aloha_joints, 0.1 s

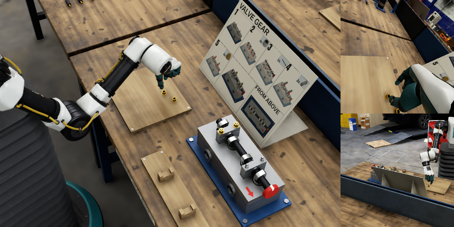R joints 27 6 94 23 -88 -26, 556 -209 54, 0 0 -100, 86 51 0, 17, tips 15 24 125, 15 69 126, 7 44 72, -9 40 64, -22 40 57. Torso joints 401. Base. Camera -161 -1059 1197, 43 48 -76, 75 -66 0
[0.473, 0.097, 1.639, 0.410, -1.528, -0.449, 0.18, 0.015, 0.024, 0.125, 0.015, 0.069, 0.126, 0.007, 0.044, 0.072, -0.009, 0.040, 0.064, -0.022, 0.040, 0.057, 0.401, 0.000, 0.000, 0.000]

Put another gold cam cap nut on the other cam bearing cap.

[0.473, 0.096, 1.639, 0.410, -1.531, -0.448, 0.15, 0.015, 0.026, 0.125, 0.015, 0.067, 0.126, 0.007, 0.044, 0.074, -0.009, 0.040, 0.066, -0.022, 0.040, 0.059, 0.401, 0.000, 0.000, 0.000]
